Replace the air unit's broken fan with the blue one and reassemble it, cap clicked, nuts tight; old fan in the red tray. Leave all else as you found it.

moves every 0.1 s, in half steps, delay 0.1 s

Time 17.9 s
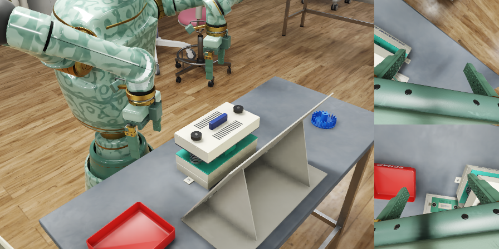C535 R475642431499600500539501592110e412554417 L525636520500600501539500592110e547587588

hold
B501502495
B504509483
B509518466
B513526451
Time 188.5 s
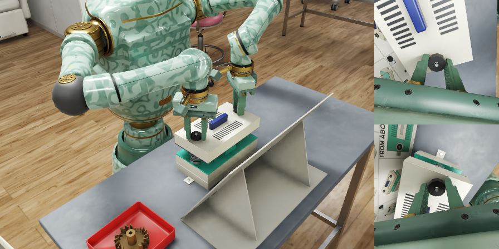C535 R507649444500600500403500525031e438601425 L540649478500600500483500599030e570578541

hold
L501500499
R500500500500506500500 L501500499500510500500
R500500500500536500500 L501500499499540499500
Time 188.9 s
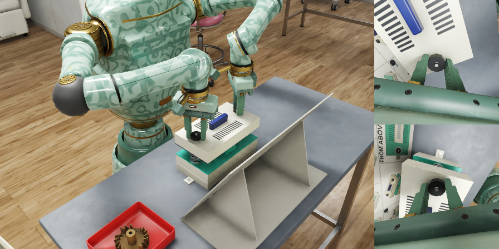C535 R507649444500600500405500530030e438601425 L540649478500600500489500599030e570578541

R500500500500568500500 L501500499499572499500
R501500501500584500500 L500500500499590499500
R501500501500588500500 L499500499500592500500
R501500501501590499500 L500498500500590500500
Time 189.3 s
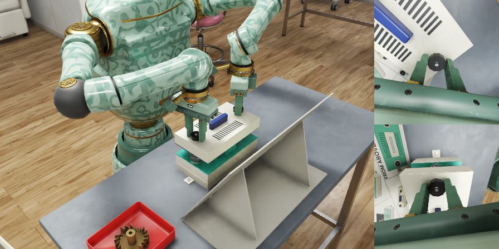C535 R507649444500600500423500564029e438603425 L540649478500600500530500596031e570577541

R501500501501588499500 L500498500500584500500
R501500501501572499500 L499498501499568499500
R503500500501550499500 L499500501499548499500
R503500500501528499500 L500500500500526500500
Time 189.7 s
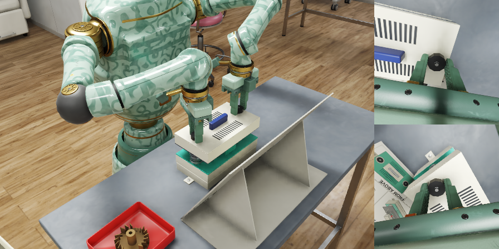C535 R507649444500600499470500595029e439607425 L540649477500600500576500564032e570576541

hold
L500500500500504500500
R503500500500506500500
hold
hold
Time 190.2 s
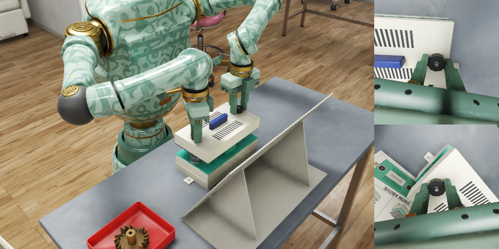C535 R507649444500600500480500598029e439608425 L540649477500600500583500556031e570576541

R503500500501504499531 L500500500500502500529
hold
R500500500
hold
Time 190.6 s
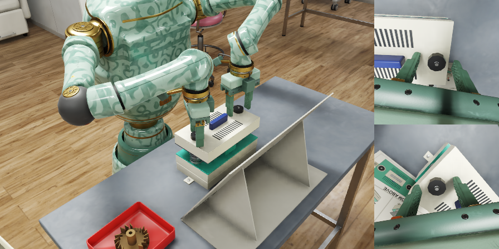C535 R508649444500600500482500598060e439608425 L541649477500600500583500555060e570576541

R496492501500498500500 L500492503500496500500
R494464503499478501500 L498462504500476500500
R489430503499452501520 L497426508500452500520
R469412508499422499500 L494406522499424501500
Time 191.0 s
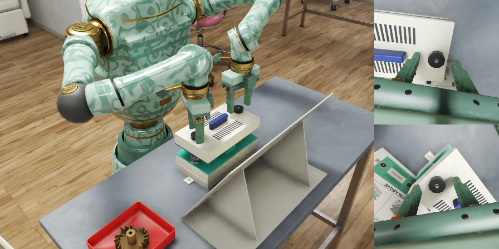C535 R507645444500600500472500596060e439606425 L541644478500600500577500564060e570575541

R449414513499402499536 L490406539499402501536
R434428515500396500500 L487424559500398500500
R434442515500408503500 L485446566501408501500
R457466510499444501500 L490472545501442501500
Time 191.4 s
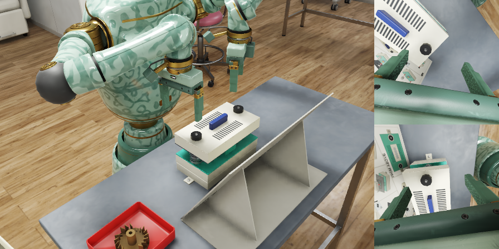C535 R496628446501600500418500557100e431592424 L538627487500600500520500598100e570564550

R483488505500478500500
L501500501
hold
hold
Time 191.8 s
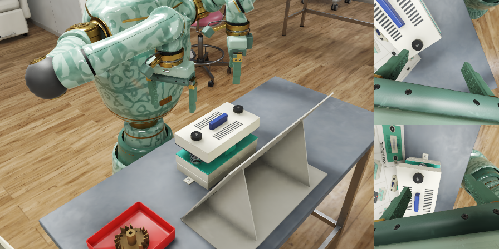C535 R493626447500600500409500542100e426589425 L538625491500600500503500600100e571562554

hold
L499500501
hold
hold
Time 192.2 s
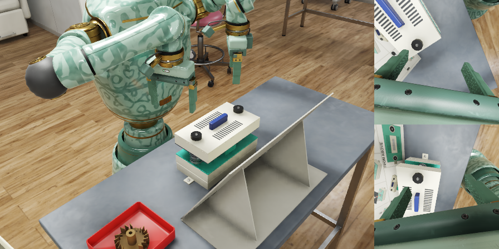C535 R493626447500600500409500542100e426589425 L538625491500600500503500600100e571562554

hold
hold
hold
hold
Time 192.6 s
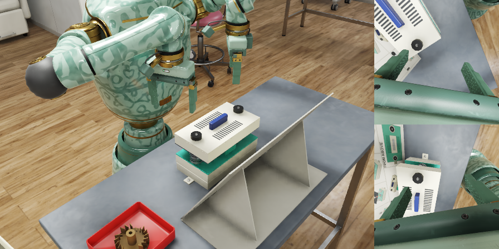C535 R493626447500600500409500542100e426589425 L538625491500600500503500600100e571562554

hold
hold
hold
hold
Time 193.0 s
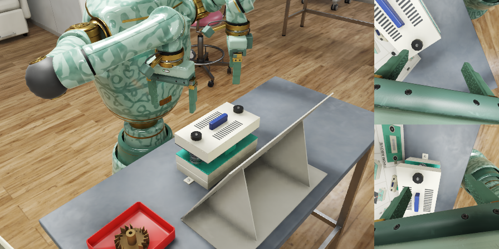C535 R493626447500600500409500542100e426589425 L538625491500600500503500600100e571562554

done
